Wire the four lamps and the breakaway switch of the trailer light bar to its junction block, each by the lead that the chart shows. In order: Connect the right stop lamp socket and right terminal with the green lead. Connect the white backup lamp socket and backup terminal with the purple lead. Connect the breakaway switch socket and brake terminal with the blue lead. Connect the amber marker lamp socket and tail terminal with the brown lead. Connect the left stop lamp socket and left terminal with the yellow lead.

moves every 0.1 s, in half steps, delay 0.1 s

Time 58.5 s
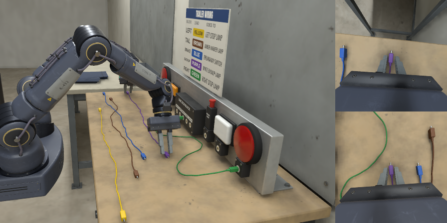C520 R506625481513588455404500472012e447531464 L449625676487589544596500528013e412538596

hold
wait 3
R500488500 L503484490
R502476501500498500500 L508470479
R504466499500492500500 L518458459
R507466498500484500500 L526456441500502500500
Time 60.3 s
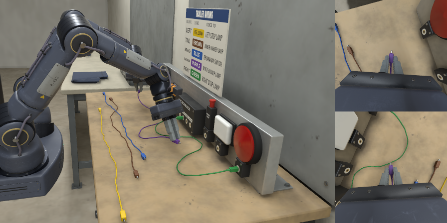C520 R514610480533589468431500428012e440523453 L472609626509589546598500480012e402519572

R519488491501468498500 L542494398498538499500
R519492491501470498500 L541496402498538499500
R522492490500470500500 L541496402500538500500
R522494490500468500500 L542496398500538500500
R522496490500470500500 L542498398500538500500
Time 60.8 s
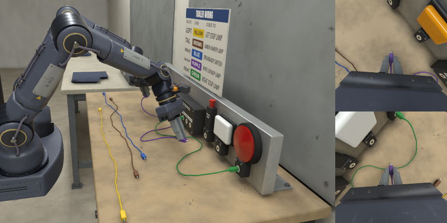C520 R520608477541589479454500411012e438522447 L483607600524589540585500448012e401517566

R521498492500470500500 L542500400498538499500
R521500492500468500500 L542500398498538499500
R521502492501468498500 L542500398500538500500
R521502494502470499500 L540502399501538498500
R521504494500468500500 L542504398500538500500
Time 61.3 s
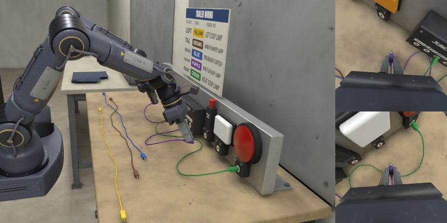C520 R526608475546589491481500402012e439524441 L494608573536589529563500423012e405518561

R523506494500468500500e515520471 L545504396498538499500
R522508496500468500500 L544504398498538499500
R521506498500470500500 L544506400501536498500
R519506499500470500500 L546508399501532498500
R518510501500472500500 L549512402500522500500
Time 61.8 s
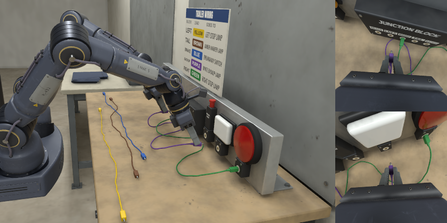C520 R532610474546589504509500400012e442529434 L506609546543589516534500406012e413524555

R518510501501476498500 L548512414498512499500
R524512505501480498500 L545514432
R526514503500486500500 L542516450
R524514505 L533514472
R515508506 L522510488
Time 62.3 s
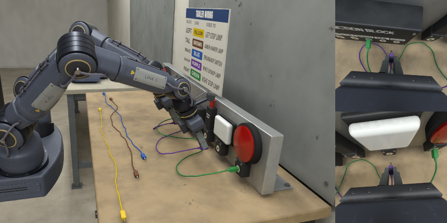C520 R538614474544589512527500404012e448535432 L518614528544589512527500404012e424534545

R507502506 L509504498
R501498502 L501500502
hold
hold
hold
hold
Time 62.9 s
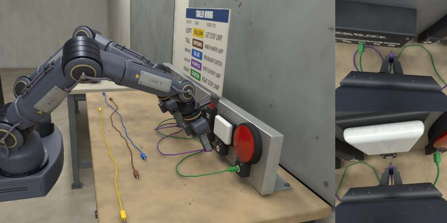C520 R540615475545589512526500404012e449536433 L520615527545589512527500404012e425535545

R495496503 L497500503
hold
L497498503
R498498501
hold
R499498502
R503498505 L503498505
R508500507 L508498507
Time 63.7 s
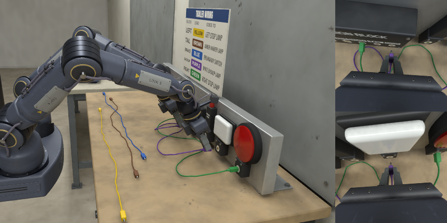C520 R540615475545589512526500404012e449536433 L520615527545589512527500404012e425535545

R512500508 L512500508
R515500506 L513500506
R513498506 L513498506
R511496505 L511496505
R511496505 L513498506
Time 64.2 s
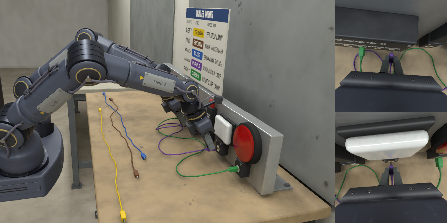C520 R544615476544589512526500404012e452538435 L524615528544589512527499404012e427538546

R517498507 L516498509
R521498508 L520498510
R522498509 L524498511
R522498509 L524498511
hold
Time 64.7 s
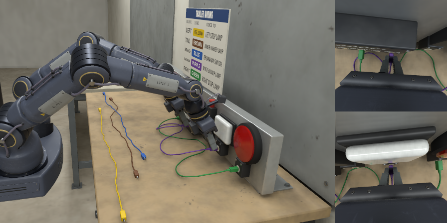C520 R546615477543590512526500404012e454541436 L526615529542590512527500404012e430541546

L516498509502500494500
hold
R513498506 L514498508
R503496503 L505498504
R494496500 L495496503
R492496500 L491496502
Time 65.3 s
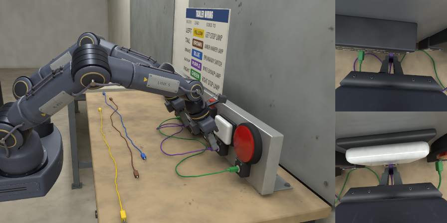C520 R546615477544589512526500404012e453540436 L526615529544589512527500404012e429540546

hold
L493496502
hold
hold
hold
hold
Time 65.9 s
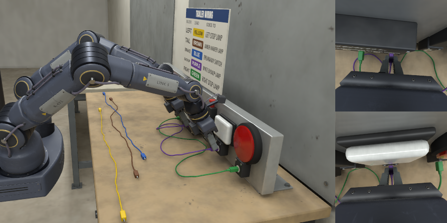C520 R546615477545589512526500404012e453539435 L526615529545589512527500404012e428539546

R496494501 L495496503
R498494501500500500514 L497496503500500500514
hold
hold
hold
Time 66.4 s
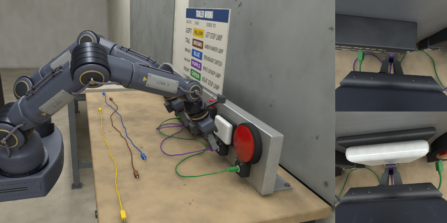C520 R546615477545589512526500404012e453539435 L526615529545589512526499404012e428539546

hold
hold
R498500501
hold
R496498501 L496496501
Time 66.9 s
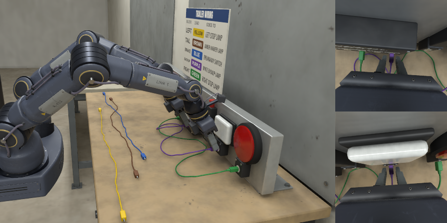C520 R546615477545589512526500404026e453539435 L526615529545589512527500404026e428539546

R488490499 L485488502
R478482496 L469476506
R468470495500504500500 L451466519
R462466495500508500500 L437464538500498500500
R459468496500518500500 L426466560500492500500e443444544
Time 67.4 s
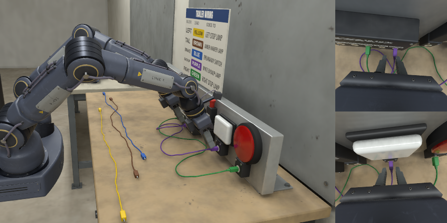C520 R540610476545588511524500403026e448534434 L517609533545588512527500404026e420530549

R461474497500524500500 L422474575500486500500
R463478498500528500500e476474512 L421480585500476500500
R463482498500530500500e480478513 L422484588499468502500
R463486498499530502500 L424488588499464502500
R463488500499530502500 L426490591499464502500
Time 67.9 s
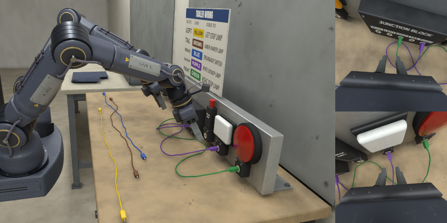C520 R531605475546589500499500400026e440526437 L498604554541589521548499412026e405518558

R463490500498530499500 L428492591502464501500
R460490501498530499500 L427494593502462501500
R460492501500530500500 L428496591500462500500
R458494500500530500500 L427498593500462500500
R460496501500528500500 L427500593499462502500
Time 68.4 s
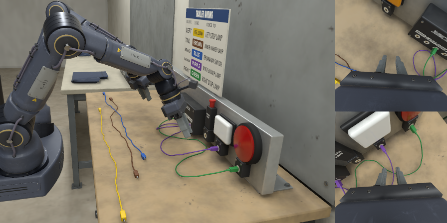C520 R521603475545589487472500404026e435521441 L480603578532589534574499432026e392513564

R460496503500530500500 L427500593499462502500
R460498503500530500500 L427500593500462500500
R460500503500530500500 L430502590502464501500
R460502503500530500500 L429504592502462501500
R458504502500530500500 L427504593500462500500
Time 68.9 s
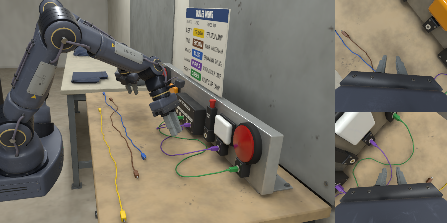C520 R511603476540588476448500415026e432519445 L462604603518589542592500461026e384511569

R458504502500530500500 L427504593500462500500
R460504503499530502500 L429506592500464500500
R462508503499530502500 L429508592502462501500
R459510505500530500500 L429508592502462501500
R459510505500530500500 L430510590500462500500
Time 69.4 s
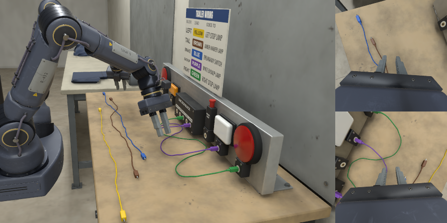C520 R501605477532589466427500432026e431518449 L444606627503589546600500494026e381511574

R460510503500530500500 L430510590500464500500
R462512503500528500500 L431512588500464500500
R462514503500528500500 L430514590500464500500
R464514502500526500500 L434516585500470500500
R466516503500524500500e510504509 L437516582502476501500
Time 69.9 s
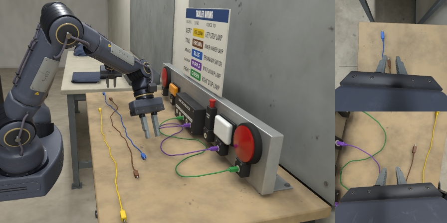C520 R492608478522588459412500453026e431518453 L427610651489589544597500525026e385514580

R466518503500520500500 L444516571502484501500
R468522501500514500500 L454516557500492500500
R474518503 L466514538500498500500
R483514501502502501500 L478508525
L488504511
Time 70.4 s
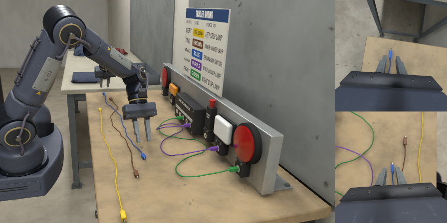C520 R485613479518589457407501462026e432518454 L416614665485589543595500532026e388518586

hold
R499500498 L499498498
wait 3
L499498496
R501500496
L501498496
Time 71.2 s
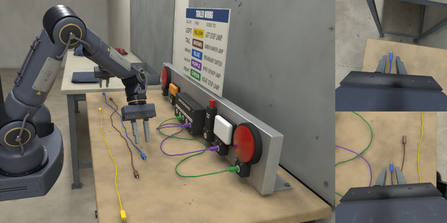C520 R485614479518589457407500462026e432518454 L416614665485589543595500532026e388518586

hold
R498498499
hold
R499504498 L498502501
R500512492500502500500 L496510505500498500500
R501522490 L496522507500496500500
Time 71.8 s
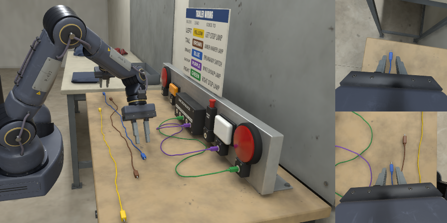C520 R485615479518589457407500462026e433518454 L416615665485589543595500532026e389518587

R502532492500504500500 L496530507500494500500
R502534494500504500500 L496532505
R499530496 L498528501
R497524495 L498524499
R499518498 L499516498
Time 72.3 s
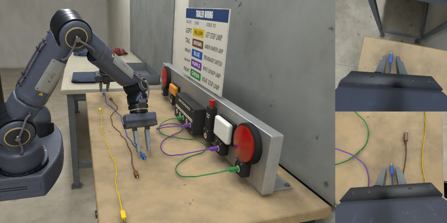C520 R485622477516589457406500465026e437521457 L415623667483589543594500535026e394522589

R501510498 L499510498
hold
R498500499
R498500499500500500474 L498498499500500500474
hold
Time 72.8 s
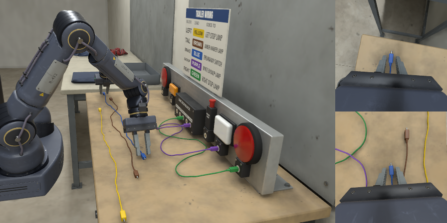C520 R486625477516589457406500465026e437521457 L415625667484589543594500535026e395522590

hold
R499498498
hold
hold
hold
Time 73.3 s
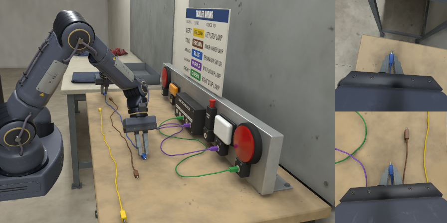C520 R486625477516589457406500465012e437521457 L415625667484589543594500535012e395522590

hold
R500488500 L509486496
R501476502 L524474495
R507466506500494500500 L548460493
R510462509500486500500 L565454490
R514464510500478500500 L584454483500506500500
R518468509500474500500 L593458475501516498500
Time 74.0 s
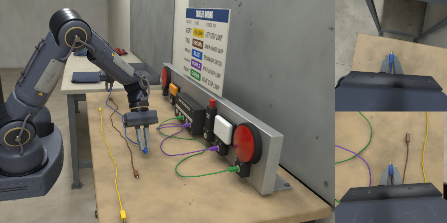C520 R487617479519589458409500459012e434519455 L427617666484589543594500535012e397522587

R520474510500470500500 L589468466501526498500
R522476511500470500500 L581476459502534501500
R523478513500470500500 L576482455502538501500
R525480514501470498500 L570484452500538500500
R527482514501470498500 L566488446498538499500
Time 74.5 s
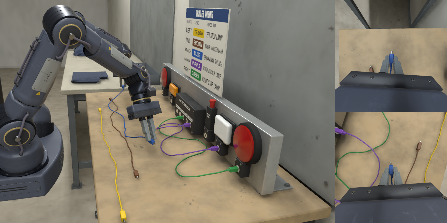C520 R493611482529589464423500436012e432518453 L449610656496589546600500509012e399521583

R527484514500468500500 L563488441500540500500
R528488517500468500500 L562492439501538498500
R528490517500470500500 L560492436501538498500
R528492517500470500500 L554494435500538500500
R529494515501470498500 L551494432500538500500
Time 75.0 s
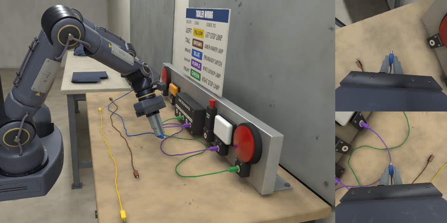C520 R501608487538589473444499417012e433518451 L465608640512589545597500474012e398519579

R529496515501470498500e512510487 L550496429500538500500
R531496515502470501500 L548498429498538499500
R531498515502470501500 L549500425498540499500
R528498517500470500500 L545498426500538500500
R528500517501470498500 L543500423500538500500
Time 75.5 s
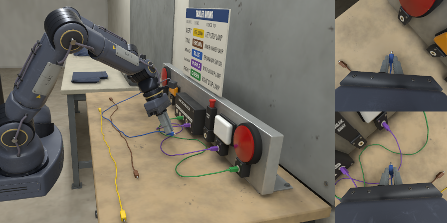C520 R509607490543589484465500406012e435520448 L477608624525589538584500445012e397518578

R529502515501470498500 L541502424500538500500
R529504515500470500500 L541502422501538498500
R529504515500470500500 L539502424501538498500
R529504515500470500500 L540504420498538499500
R527504516500470500500 L537504421498538499500
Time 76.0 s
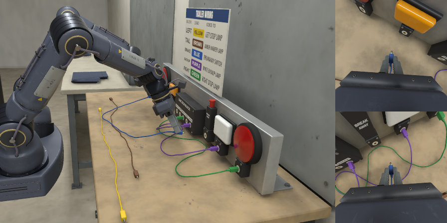C520 R517608495546589496492500400012e439523447 L488608604537588528560500420012e398518576

R527506514500470500500 L537506421500538500500
R527508514501470498500 L538506419500536500500
R529512515501472498500 L544510413500530500500
R532512513500476500500 L547514412500522500500
R533514514502484501500 L545516424500512500500
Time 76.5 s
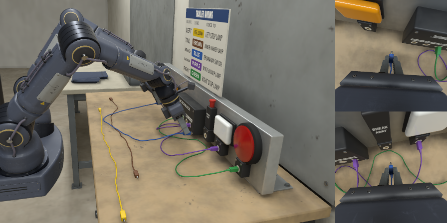C520 R525611499546588509521499402012e446530444 L500611580544589514530500405012e406522573

R532514511502492501500 L540516443
R524512509 L530514467
R515510506 L521510485499500498500
R507504504 L511504497
hold
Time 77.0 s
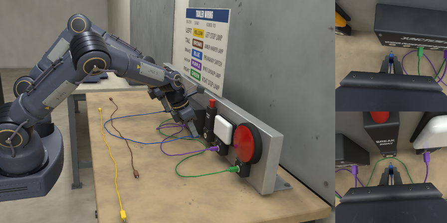C520 R532615501544589512526500404012e451534446 L509615569545589512527500404012e413526569

hold
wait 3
R496496501 L497498503
hold
hold
hold
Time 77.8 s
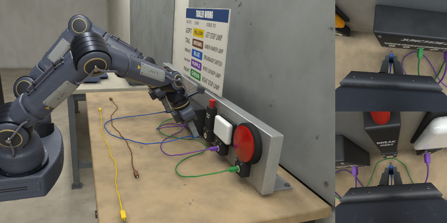C520 R532614501544589512526500404012e451534446 L509615570545589512527499404012e413526569

R505500504 L503500503
R511500505 L509500505
R515500506 L513500506
R513498506 L513500504
R511498505 L512498503
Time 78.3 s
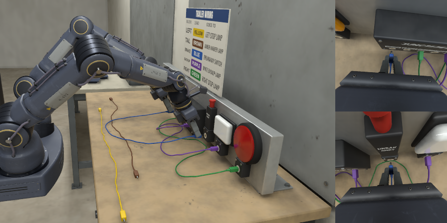C520 R535615503544589512526500404012e453536447 L512615571545589512527499404012e415527569

R512498503 L512498503
R513498504 L513498504
R517498507 L517498507
R521498508 L521498508
R523498507 L524498509
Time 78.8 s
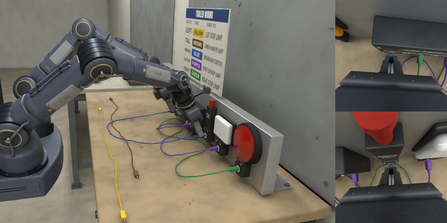C520 R538615503543590512526500403012e455539449 L514615571543589512527500404012e418530570

R521498506
hold
hold
R504496501 L503498503
R494496498 L494498500
R492496498 L492498500
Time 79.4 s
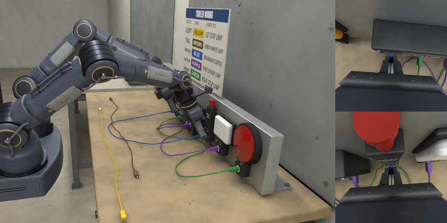C520 R539615503543589512526500404012e455539449 L515615571544589512527499404012e418530570

hold
hold
hold
hold
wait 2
R496494499 L496496501
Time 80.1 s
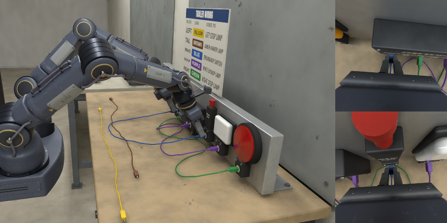C520 R539615503545589513526500404012e454538448 L515615571545588512527499404012e417529570

R498494499498500499514 L498496501501500502514
hold
hold
hold
hold
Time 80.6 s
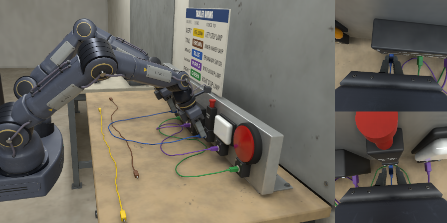C520 R539614503545589512526500404026e454538449 L515615571544589512527500404023e417529570

hold
R496498499 L498498501
R487490496 L485488500
R476478491e488486484 L471476500e474480511
R461466482500506500500 L450464508501496498500
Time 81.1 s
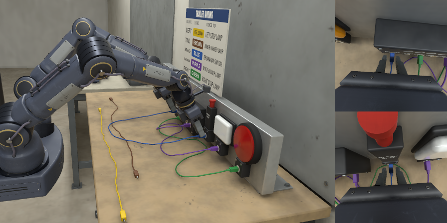C520 R536612502545589512526500404026e453536447 L512613572544589512527500404026e415527570

R452462473500514500500 L435460523500490500500
R451466467500524500500 L427464537500478500500
R456474464500530500500 L427472543500468500500
R460482465500534500500 L435482546500462500500
R461484464500536500500 L438486547500462500500
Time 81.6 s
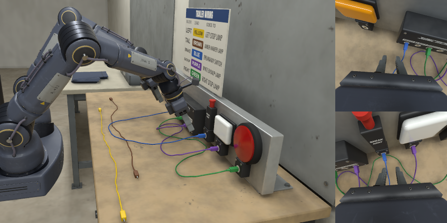C520 R525605494547588502505500400026e442526445 L495605581541588522547500412026e400518571

R461486464500536500500 L440490547500462500500
R457490461499536502500 L437490551500460500500
R459492461499536502500 L437494551499460502500
R459494461500536500500 L439496551499460502500
R460496459500536500500 L441498552500462500500
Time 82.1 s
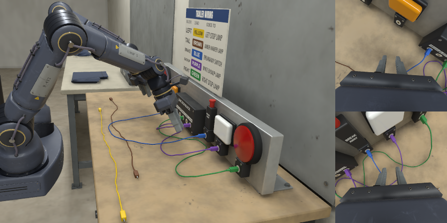C520 R515603485545589488473500404026e434520444 L480603594531589534574500433026e393514569

R458498459500534500500 L442498550500462500500
R460500459500534500500 L441500552502462501500
R460500459500536500500 L439502551502462501500
R460502459499536502500 L439504551500460500500
R459504461500536500500 L441504552500460500500
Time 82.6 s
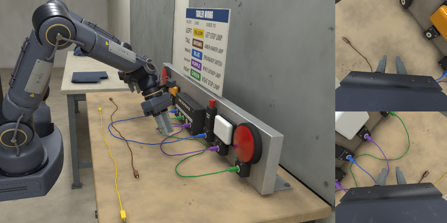C520 R505603474539589474444500417026e428517443 L465604608518589543593499462026e388512570

R459506461500536500500 L443506552500462500500
R460508459500536500500e493498490 L442506550500462500500
R462508460500534500500 L442508550500462500500
R460510457499534502500 L442510550499462502500
R460512459499536502500 L442512550499462502500
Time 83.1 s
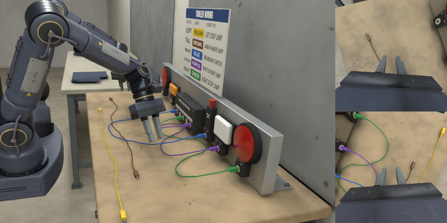C520 R495606464529589464421500439026e425515441 L450606621502589546600500496026e387512571

R461514462500536500500 L444512548500462500500
R463514464500534500500 L442514548502462501500
R463516464500532500500 L442516550502464501500
R463520464500526500500 L445520546500472500500
R464524467500520500500 L450522544500480500500
